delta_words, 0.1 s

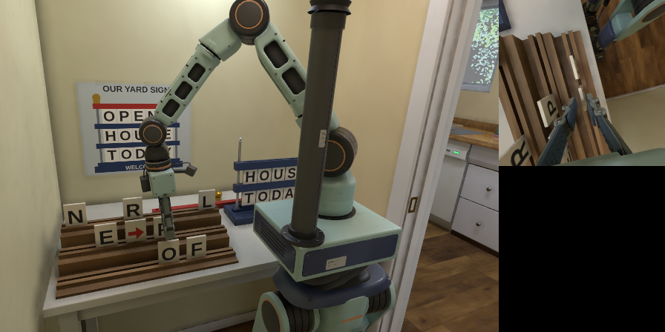R -200 446 800, 10 99 5, 40 0 -92, 24. Base. Camera 572, 2 30 95, 100 -6 0

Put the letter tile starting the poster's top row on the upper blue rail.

R down 11 B500500500
